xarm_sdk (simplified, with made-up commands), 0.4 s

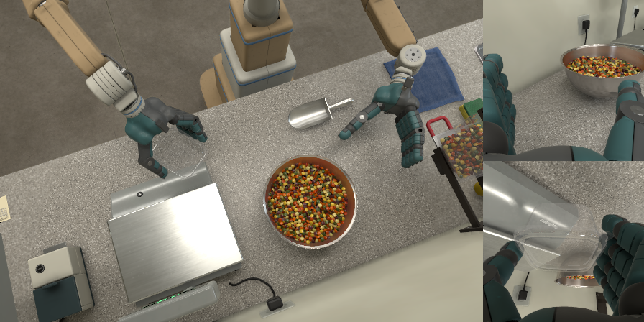R 430 -418 159, 43 29 -85, -59 80 -3, 110, tips 0 -73 180, 43 62 183, 14 62 183, -14 62 183, -43 62 183. L 604 111 159, 73 -68 -7, -68 -73 -8, 156, tips 0 97 180, 43 -93 183, 14 -93 183, -14 -93 183, -43 -93 183. Camera 747 -353 1099, -23 9 -97, 34 94 1
right.set_servo_cartesian([430.4, -418.1, 158.6, -178.3, 31.4, -142.7])
right.set_gripper_position(597)
right.move_thumb(0.0, -73.2, 180.2)
right.move_index(42.7, 62.4, 183.5)
right.move_middle(14.2, 62.4, 183.5)
right.move_ring(-14.2, 62.5, 183.5)
right.move_little(-42.7, 62.4, 183.5)
left.set_servo_cartesian([604.2, 110.6, 158.7, -132.7, -83.8, -90.3])
left.set_gripper_position(850)
left.move_thumb(0.0, 96.6, 180.2)
left.move_index(42.7, -93.4, 183.4)
left.move_middle(14.2, -93.4, 183.4)
left.move_ring(-14.2, -93.4, 183.4)
left.move_little(-42.7, -93.4, 183.4)

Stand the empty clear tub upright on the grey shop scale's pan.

right.set_servo_cartesian([458.1, -429.5, 180.5, -177.6, 31.4, -144.8])
right.set_gripper_position(584)
right.move_thumb(0.0, -71.3, 180.4)
right.move_index(42.7, 61.5, 183.5)
right.move_middle(14.2, 61.5, 183.5)
right.move_ring(-14.2, 63.1, 183.5)
right.move_little(-42.7, 61.5, 183.5)
left.set_servo_cartesian([604.1, 110.7, 158.5, -132.1, -83.9, -90.9])
